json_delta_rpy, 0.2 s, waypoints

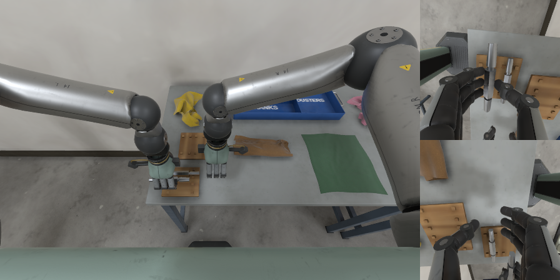R 429 -22 87, -1 0 -100, -100 -1 1, 39, tips 0 -29 145, 23 27 146, 0 27 146, -23 27 146. L 382 143 83, -1 0 -100, 100 1 -1, 16, tips 0 16 143, 23 -18 146, 0 -18 146, -23 -18 146. Base. Head 0 54. Camera 128 -1 672, 58 0 -81, 0 -100 0

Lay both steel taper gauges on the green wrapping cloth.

{"right": {"position": {"x": -0.5, "y": 104.7, "z": -7.8}, "rotation": {"roll": 0.0, "pitch": -0.2, "yaw": -0.5}, "grip": 0.28, "thumb": {"thumb_x": 0.0, "thumb_y": 4.1, "thumb_z": -0.7}, "index": {"index_x": 0.0, "index_y": -1.4, "index_z": 0.0}, "middle": {"middle_x": 0.0, "middle_y": -1.7, "middle_z": 0.0}, "ring": {"ring_x": 0.0, "ring_y": -2.5, "ring_z": -0.1}}, "left": {"position": {"x": 37.7, "y": 112.9, "z": 14.7}, "rotation": {"roll": 0.0, "pitch": 0.0, "yaw": 0.1}, "grip": 0.01, "thumb": {"thumb_x": 0.0, "thumb_y": -16.5, "thumb_z": -7.1}, "index": {"index_x": 0.0, "index_y": 8.0, "index_z": -2.6}, "middle": {"middle_x": 0.0, "middle_y": 10.1, "middle_z": -3.3}, "ring": {"ring_x": 0.0, "ring_y": 10.0, "ring_z": -3.2}}, "base": {"forward": -0.2, "left": 0.3, "turn_left": 0.0}, "head": {"pan": -0.1, "tilt": 0.0}}
